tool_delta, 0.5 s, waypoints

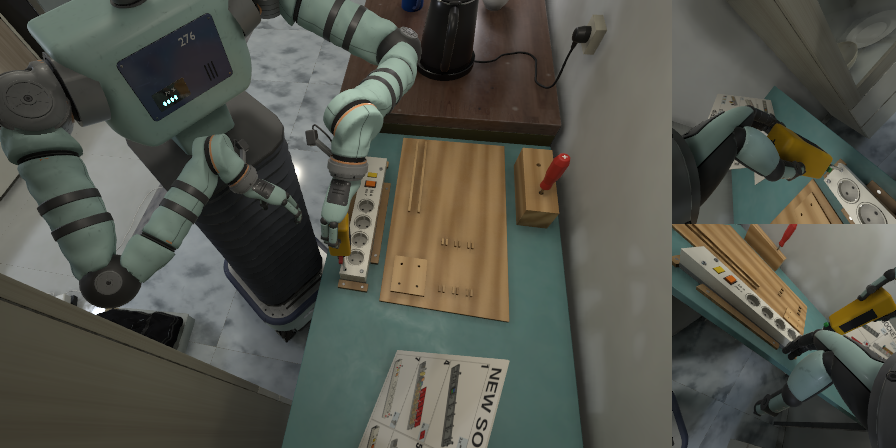R -193 699 450, 0 100 0, 93 0 -38, 74, tips 12 -4 104, 18 83 105, 3 83 105. L -52 580 330, 0 100 0, 29 0 96, 38, tips 12 -13 105, 19 -65 106, 5 -63 105. Base. Camera 819, -8 86 50, 100 9 0

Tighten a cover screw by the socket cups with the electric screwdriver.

R500500500500500500499i500500500m500500500 L501500497500499495484t498477494i500517496m500505498 B500500500
